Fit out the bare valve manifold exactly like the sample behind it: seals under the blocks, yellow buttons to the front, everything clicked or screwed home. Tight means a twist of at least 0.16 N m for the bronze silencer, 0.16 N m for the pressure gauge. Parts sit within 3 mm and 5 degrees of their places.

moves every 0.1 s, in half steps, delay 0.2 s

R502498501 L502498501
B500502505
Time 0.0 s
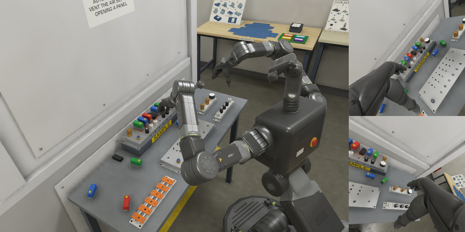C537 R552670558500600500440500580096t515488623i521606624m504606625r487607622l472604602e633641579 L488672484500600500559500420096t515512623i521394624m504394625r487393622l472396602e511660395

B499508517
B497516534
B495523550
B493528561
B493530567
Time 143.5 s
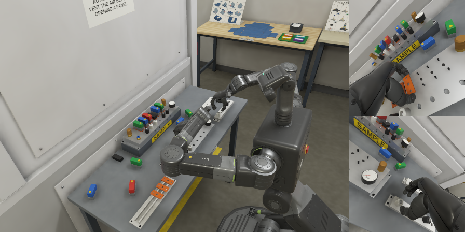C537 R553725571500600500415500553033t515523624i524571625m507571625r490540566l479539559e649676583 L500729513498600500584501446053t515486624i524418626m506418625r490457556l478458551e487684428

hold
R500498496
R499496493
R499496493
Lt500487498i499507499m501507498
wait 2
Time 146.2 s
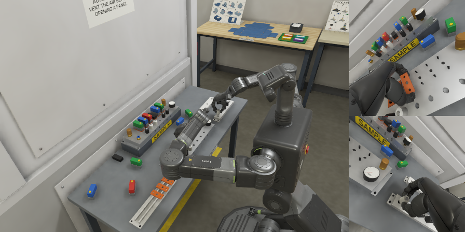C537 R553727570500600500415500552013t514535623i525562625m507563625r490541558l479541552e649677583 L500733512502600502585499447047t515485624i523422625m506424624r490458558l479459553e486687426

R501498498 Lt500499500r500501503
Li500498500l501500502
Lm500498500r500500502
L498500499t500499500l500500501
L496500498t500501500m500497501r500500502l500500502
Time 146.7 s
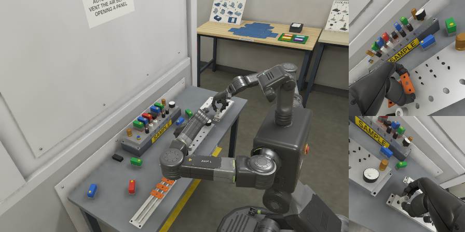C537 R553726570500600500415500552013t515535623i525562625m507563625r490542556l478542551e649677583 L500733512502600502585499447049t515486624i523421626m506423625r490459562l479460556e486687426

L496500500t500503500i501496500m500495501
L494500499t500503500r500500502l500500502
Lt500504500i500495500m500493501
L496500498t501504500i500497500m500492501r500501501
L496500498m500492501
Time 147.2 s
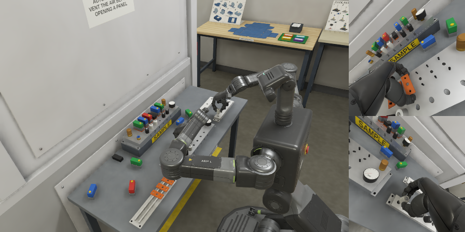C537 R553726570500600500415500552013t515535623i525562625m507563625r490542556l478542551e649677583 L499733513502600502585499447056t515489625i524417626m506420625r490459565l479460559e486687426

Rt505529486r500501500 Lt500501500m501493501
Lm501494500
hold
hold
Lm500502500
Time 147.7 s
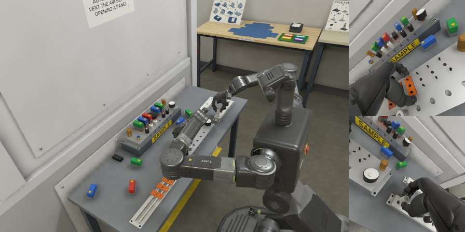C537 R553726570500600500415500552013t515535623i525562625m507563625r490543556l478542551e649677583 L499733513502600502585499447063t515492625i524415626m507412625r490460566l478460559e486687426

Lt500496500i500502500
Lt500491500i500504500m499505500r500499498l501500498
Lt501486499i499507500m499506500r500500497
L499498497t501491500i500505500m500504500l501500497
L498498495t500494500m500504500r500500497
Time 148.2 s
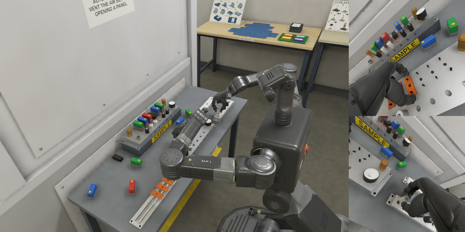C537 R553726570500600500415500552013t515535623i525562625m507563625r490543556l478542551e649677583 L499733513502600502585499447057t515488625i524417626m506414625r490460564l479460558e486687426

Lt500506500i500497500m500501500r500500502l500500502
L498500495500500500500t500507500l500501502
L499500497r500500502l500501502
Li500499500r499500502l500500502
Lt500502500i500498500m500497500l500500501
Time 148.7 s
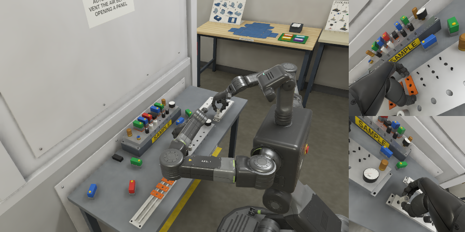C537 R553726570500600500415500552013t515535623i525562625m507563625r490543556l478542551e649677583 L498733512503600501585498447063t515493625i524415626m506415625r491460565l479461559e486687425

Lt500501500
R498496495 Lm500496500
R490488482 L501496498m500499500
R481476465
R465460442502502501500e435460508
R454450424e413444507 L500494496
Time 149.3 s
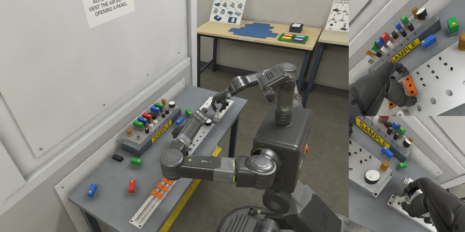C537 R551725567500600500415501552013t515535623i525562625m507563625r490543556l478542551e646676584 L498733512503600501585498447066t515494625i524413626m506412625r490460566l479461560e486687425

R450450418502502501500e405438501 L500484496
R453458419502502501500e406446494 L498472495t500503500i500497500m500498500
R452474418502502501500 L492456490
R448488412502502501500 L481446480m500498500
R444500406502502501500 L466454464
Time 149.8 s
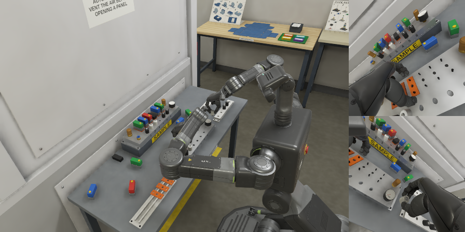C537 R539715548499600502416499554013t515535623i525562625m507563625r490543556l478542551e622662584 L497728512503600501585499447070t515496625i524411626m506411625r490460566l479461560e486684425

R439506402501502503500e372468457 L451472449
R438510399501502503500e375470447 L443488432500500500500
R440514400t505529487i496482493 L441500418
R442516401502502501500 L443508408499500502500e504506394
R443518404502502501500 L447510403e512506393
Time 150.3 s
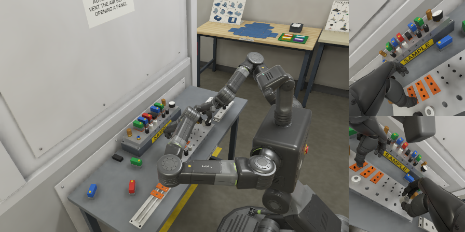C537 R524717524499600503417497555013t515535623i525562625m507563625r490543556l478542551e591655573 L485722498502600501585499447071t515497625i524410626m506410625r490460566l479461560e485682408

R448520412501502503500 L451508401e520506390
R456524427 L458510399
R473528457 L463510397
R492530483 L471512396497500501500
R503520499 L475512396
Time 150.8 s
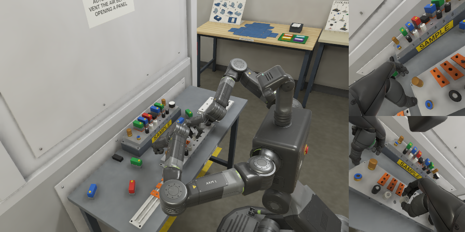C537 R511723504498600504417496556013t515534623i525561625m507563625r490543556l478542551e569656557 L473725473502600501585499447071t515497625i524410626m506410625r490460566l479461560e490685380

R504508502 L482514395
L486514392499500502500
L487514393
L489514398
L491514405
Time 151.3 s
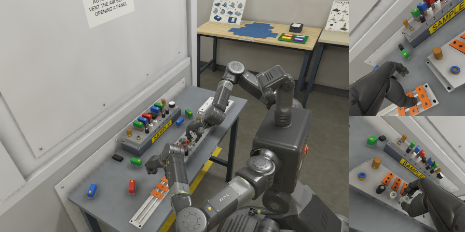C537 R511726504498600503417496556013t515534623i525561625m507563625r490543556l478542551e568658557 L467729446500600500585500447071t515497625i524410626m506410625r490460566l479461560e506686356

L493508429
L497504453
L498500479
L501500494
hold
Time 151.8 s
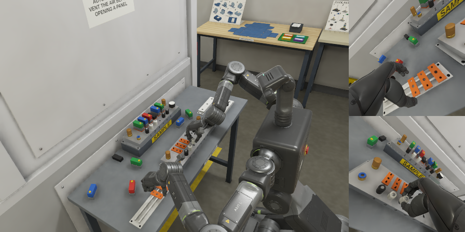C537 R511726504498600503417496556013t515534623i525561625m507563625r490543556l478542551e569658557 L466731430501600500585500447071t515497625i524410626m506410625r490460566l479461560e518685345

hold
hold
hold
R504498502
R505498504 L503496503
L505496504
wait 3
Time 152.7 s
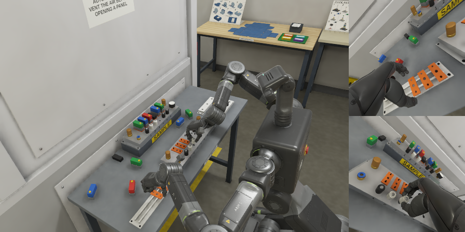C537 R512726504498600503417496556013t515534623i525561625m507563625r490543556l478542551e569658557 L466731430501600500585499447071t515497625i524410626m506410625r490460566l479461560e518685345

R504502500 L504504502
R504508500 L505514504499500502500
R504510502 L505524504
R502510501 L504528502t500499500i500501500m500503500
R502512501 L503524499t500493500i500507500m500508500
R503516499 L503516499t500490500i500510500m500505500
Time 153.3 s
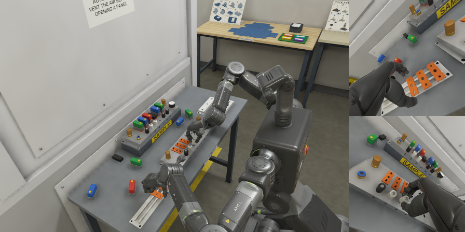C537 R512728505498600503417496556013t515534623i525561625m507563625r490543556l478542551e568660557 L466735431500600500585500447071t515497625i524410626m506410625r490460566l479461560e517685345

R504516502e494502493 Li500504500m500505500
R504516502e495502496 L502500501t500497500i500504500m500504500
R504516502501500498500 Lt500501500i500501500m500501500
R504520502 Lt500496499i500504499m500502499r500499499l500500499
R504522502 Lt500489499i500505499m500504499r500500497l501500497
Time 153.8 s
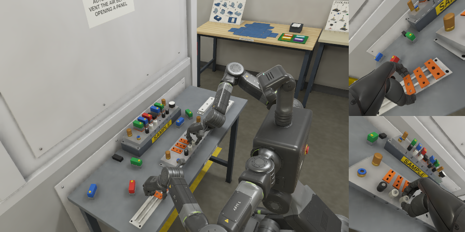C537 R512731504497600504417495556013t515534623i525561625m507562624r490543556l478542551e568660557 L466738430500600500585500447056t515489625i524418626m506418625r490460566l479461560e517686345

R504526502t504531485i496485494m499485493 Lt501487499m500505499
L499492502t501486499i499507500m500507499r500500497
L498486504i499508500m500508499r500500497l501500497
R504518502 L498478504
R504508502 L498476504r500500497
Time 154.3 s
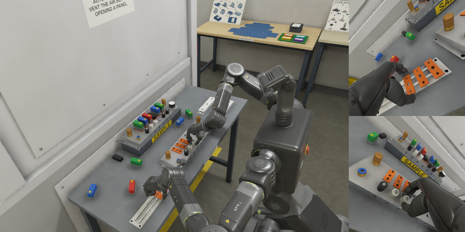C537 R512731504497600504418495556013t515535623i524562625m507563624r490543556l478542551e567661557 L466737430500600500585500447054t515487624i524419625m506418625r490460563l479461557e517685345

R504500502 L499478502r500499497l500500498
R504492502 L501482503
R504492502
Lm500506499r500499498l500499498
hold
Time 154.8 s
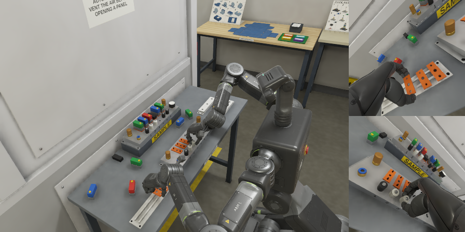C537 R512731504499600504417497556013t515535623i524562625m507563625r490543556l478542551e567660557 L466733430500600500585500447053t515488625i524420626m506419625r490460559l479461553e517685345

hold
Rt502516495i498492498m499492497 Lr500499499l500499499
R504496502t500499500i500499500m500499500
Ri500501500m500501500
R504496502t500499500i500501500m500502500 L504494502r499499499l500499500
Rt500499499i500502499m500502499 L506484511
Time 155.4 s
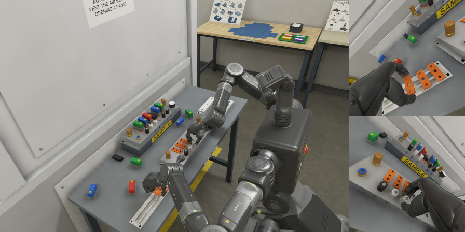C537 R512730504498600504417496556016t515533624i525564626m507564625r490543556l478542551e568660557 L466733431500600500585500447053t515488625i524420626m507419625r490458557l478459551e517685345

R502492501t500498500i500502500m500502500 L514470526
R502482501t500497500i500502500m500502500 L527464556
R503468503t500498500 L539464582e442496550
R508454510t500497501i499500500m499500500r500499502l501498502 L546466600e428492570
R517448525t500495501i499502500m500502500r500498506l500499503 L549466604e426488585
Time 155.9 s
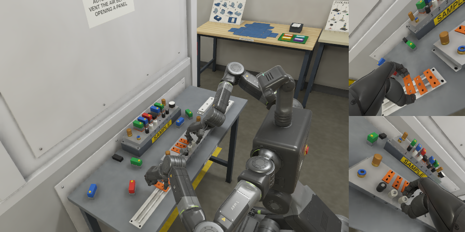C537 R512727505498600504417497556022t515530623i525567625m507567625r490543556l478542551e569659557 L470727440500600500585500447053t515488625i524420626m507419625r489457556l478458551e510685351

R535462553t500494501i499503500m500503500r500499504l501498506 L551468605
R550480578r500499503l500499504 L551466605500498500500
R562492595498498499500r500500502e600500574 L552468607
R565494598l500500502 L550474607
R565496598498498499500r500500502 L551484605e459482622
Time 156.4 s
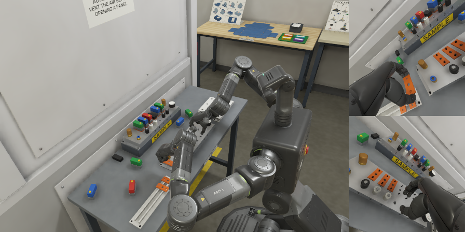C537 R521720519498600503417497556031t515524624i524570625m507570625r490541562l478540556e584655569 L482719467500600500585500448053t515488625i524420626m507419625r489457556l478458551e492682376

R565496598r500500502 L552494607e469484626
R564498600r500500502l500500502 L552502607e478490629
R565500598498498499500r500500502 L550508607e489498629
R563502597 L550508607e500496625
R563506597r500499501l501499500 L551508605e509498621
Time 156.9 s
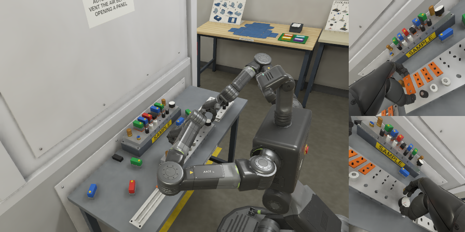C537 R537719544499600502416498555031t515524624i524570625m507570625r490541565l478540559e617662583 L495718494500600499585500448053t515488625i524420626m507419625r489457556l478458551e485679409

R563508597501500498500 L552508603502498501500e518498618
R563510597499498497500r500500501l501500500 L549512604e526502615
R561508596 L549512604e534502612
R560510594 L548514601e540506604
R559510593 L543516592e543508592
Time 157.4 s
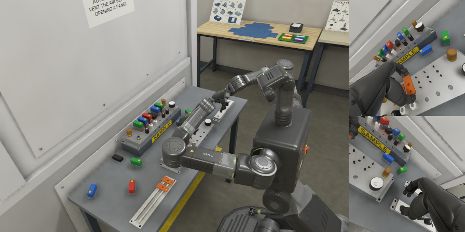C537 R553722569500600500415499553031t515524624i524570625m507570625r490540566l479539559e648675583 L508721521500600499586500449053t515488625i524420626m507419625r489457556l478458551e490679439

R554508584500498500500 L537520578e543510579
R543506564 L522528548e527516547
R529502542 L509532519e512518521
R512498517 L500520500
R503498503 L500506496
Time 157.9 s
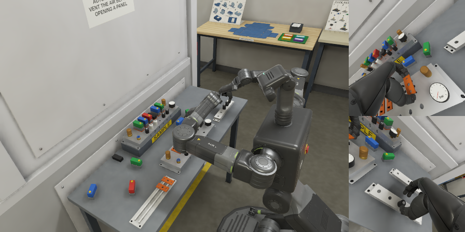C537 R565725589499600500415500553031t515524624i524570625m507570625r490540566l479539560e664683577 L515728538500600499586500449053t515488625i524420626m507419625r489457556l478458551e498682455

hold
hold
hold
hold
R500496496
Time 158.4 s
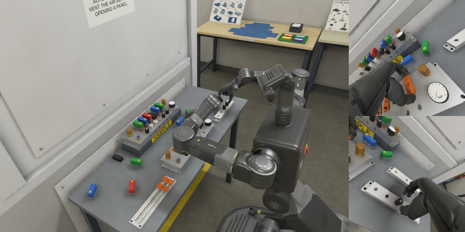C537 R565725589500600500415500553031t515524624i524570625m507570625r490540566l479539560e665684577 L515729538500600500586500449053t515488625i524420626m507419625r489457556l478458551e498683455

R499496493 L498498495
hold
R498496495
R499496497
hold
hold
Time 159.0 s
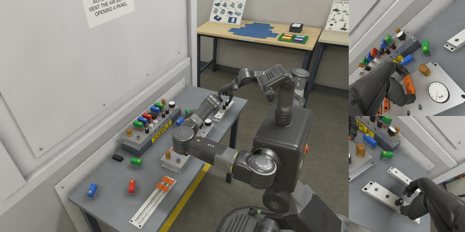C537 R565724589500600500415500553031t515524624i524570625m507570625r490540566l479539560e664683577 L515729538500600500586500449053t515488625i524420626m507419625r489457556l478458551e498683455

R501506498 L500502496501500498500
R503514499 L500508496
R503530499 L500512496
R501538498t500503500i500497500m500498500 L501512498
R501534498t500508500i500491500m500492500 L501510498
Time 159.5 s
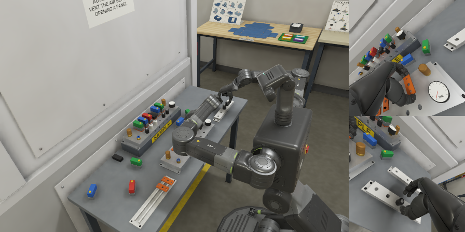C537 R565728589500600500415499553031t515524624i524570625m507570625r490540566l479539560e665684577 L515731538501600500586499449053t515488625i524420626m507419625r489457556l478458551e498684454

R501520498501500498500t500504500i500496500m500497500 L501508498
Rt501510498i499496499m499496499r500500499l500500499
R500500496500500500500t502521493i499490496m499491496r500500497l500500497
Rt504532487i498484495m499485494
Rt503525490m500488496r500500497
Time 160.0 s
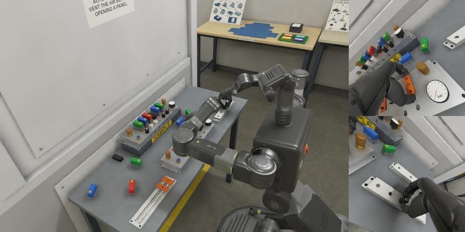C537 R565733589500600500415500553016t515533623i523564625m506563624r490540565l479539559e665684577 L515733538501600500586500449053t515488625i524420626m507419625r489457556l478458551e498685454

Rt502519493i498487496m500492497r500500497l501501498
R501496498l501501498
R501490498r500500497l501501498
R501482498r500500497l500500498 Lt502487498i500507499m499506499
R499474497
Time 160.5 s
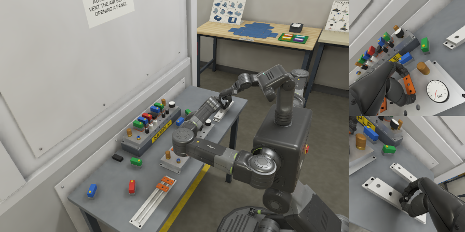C537 R565733589500600500415500553013t515534623i524563625m506562624r490540561l479540555e665684577 L515733538501600500586500449053t515488625i524420626m507419625r489457556l478458551e498685454

R499470497r500501497l500500498
R499472497 Lt501488499i500506499
R501478498 Lt501489499
R501486498r500501499l500501499 Lm500505500
hold
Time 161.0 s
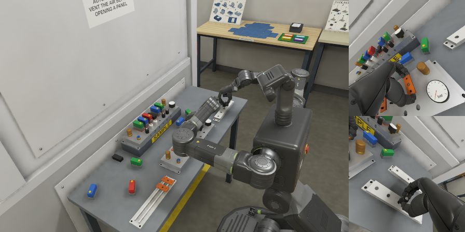C537 R565727589500600500415500553013t515534623i524563625m506562624r490541557l479540552e664684577 L515733538501600500586500449054t516488624i524420625m506419625r489457556l478458551e498685454

Lt500489499i499505500
Rr499501499l500501499 Lt500490499m500505499
hold
Lt500495500i500503500m500502500
Lt501500500i501500500m500500501
